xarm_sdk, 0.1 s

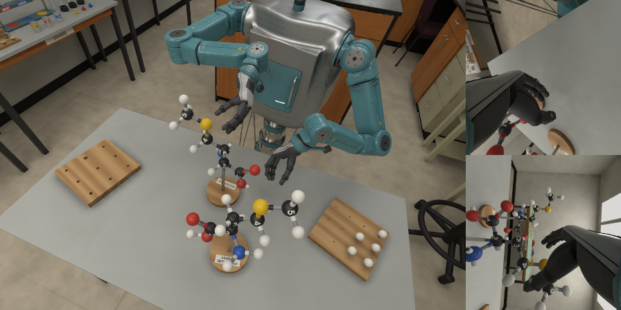R 498 27 313, 72 -35 -60, 59 77 27, 89, tips 15 -5 125, 24 98 126, 7 98 125. L 429 211 98, 70 20 -68, 22 85 47, 34, tips 15 -22 124, 24 -72 126, 6 -71 126. Base. Camera 918 338 779, -54 -35 -77, -59 81 5
right.set_servo_cartesian([498.2, 27.0, 312.6, 155.9, 49.2, 123.9])
right.set_gripper_position(785)
right.move_thumb(14.6, -5.2, 124.6)
right.move_index(24.1, 98.4, 125.7)
right.move_middle(6.6, 98.5, 125.1)
left.set_servo_cartesian([429.2, 211.2, 97.7, 145.2, 33.7, 144.2])
left.set_gripper_position(299)
left.move_thumb(15.0, -22.4, 124.5)
left.move_index(23.8, -71.6, 125.7)
left.move_middle(5.9, -70.8, 125.5)
base.move(0.0, 0.0, 0.0)

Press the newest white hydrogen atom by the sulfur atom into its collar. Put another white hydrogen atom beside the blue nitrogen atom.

right.set_servo_cartesian([499.9, 21.6, 301.3, 154.6, 45.9, 119.6])
right.set_gripper_position(789)
right.move_thumb(14.7, -5.2, 124.6)
right.move_index(24.1, 98.9, 125.6)
right.move_middle(6.7, 98.7, 125.1)
left.set_servo_cartesian([416.6, 264.1, 86.0, 159.6, 31.4, 160.8])
left.move_thumb(14.7, -22.0, 124.5)
left.move_index(23.8, -71.9, 125.7)
left.move_middle(5.9, -70.6, 125.5)
base.move(0.0, -0.1, 0.0)
